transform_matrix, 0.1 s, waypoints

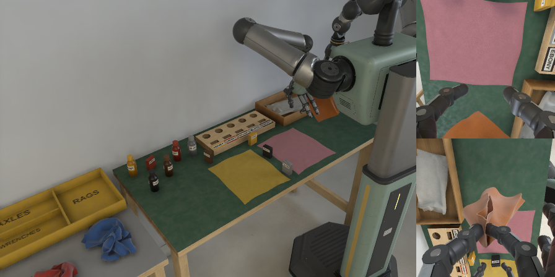R 377 -92 317, 9 2 -100, -99 -14 -9, 0, tips 0 -11 146, 23 78 145, 0 5 147, -23 77 145. L 350 111 205, 0 0 -100, 99 15 0, 44, tips 0 32 145, 23 -103 129, 0 -30 147, -23 -102 129. Base. Camera -824 1104 1083, 75 -34 -57, -45 -89 -6
right matrix: 0.143 -0.985 0.092 0.377 -0.990 -0.142 0.019 -0.092 -0.006 -0.094 -0.996 0.317; gripper: 0.000; thumb: 0.000 -0.011 0.146; index: 0.023 0.078 0.145; middle: 0.000 0.005 0.147; ring: -0.023 0.077 0.145
left matrix: -0.146 0.989 0.004 0.350 0.989 0.146 0.000 0.111 -0.001 0.004 -1.000 0.205; gripper: 0.044; thumb: 0.000 0.032 0.145; index: 0.023 -0.103 0.129; middle: 0.000 -0.030 0.147; ring: -0.023 -0.102 0.129
base: 0.000 0.000 0.000

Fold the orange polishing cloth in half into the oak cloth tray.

right matrix: 0.143 -0.986 0.080 0.358 -0.990 -0.141 0.025 -0.081 -0.013 -0.083 -0.996 0.311; thumb: 0.000 0.023 0.123; index: 0.023 0.079 0.144; middle: 0.000 -0.042 0.106; ring: -0.023 0.078 0.145
left matrix: -0.145 0.989 0.001 0.335 0.989 0.145 0.001 0.117 0.000 0.001 -1.000 0.203; gripper: 0.045
base: 0.000 -0.001 -0.001
